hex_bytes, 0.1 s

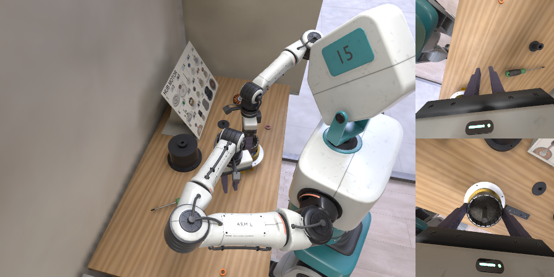R 124 919 782, 0 100 0, -1 0 100, 100. L 45 891 548, 0 100 0, -96 0 -27, 25. Base. Camera 1052, -3 75 66, 100 4 0

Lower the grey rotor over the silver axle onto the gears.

80A7FB8318008008004D4800800800800800800CE6800800800
